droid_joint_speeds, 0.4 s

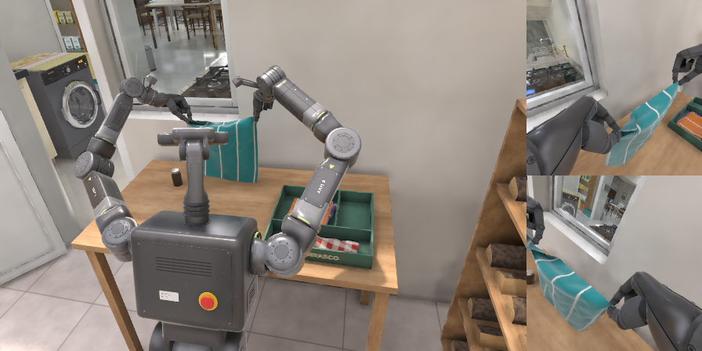R joints 145 26 -86 76 97 -75 45, 617 -45 1091, 8 24 -97, 96 24 14, 0, tips 14 42 123, 17 53 125, 7 45 63, -10 43 56, -22 42 51. L joints 125 46 -61 68 110 -83 21, 620 219 1077, -11 -55 -82, -93 35 -11, 0, tips 15 -42 123, 17 -53 124, 7 -45 63, -10 -43 56, -22 -42 51. Torso joints 91. Base. Camera -551 -347 1605, 82 21 -53, 20 -98 -6

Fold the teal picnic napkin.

[0.05, -0.08, -0.03, -0.12, 0.01, -0.05, -0.09, 1.00, 0.000, 0.000, 0.000, 0.000, 0.000, 0.000, 0.000, 0.000, 0.000, 0.000, 0.000, 0.000, 0.000, 0.000, 0.000, -0.02, 0.02, -0.02, 0.05, -0.02, 0.04, 0.09, 1.00, 0.000, 0.000, 0.000, 0.000, 0.000, 0.000, 0.000, 0.000, 0.000, 0.000, 0.000, 0.000, 0.000, 0.000, 0.000, -0.001, 0.000, 0.000, 0.000]
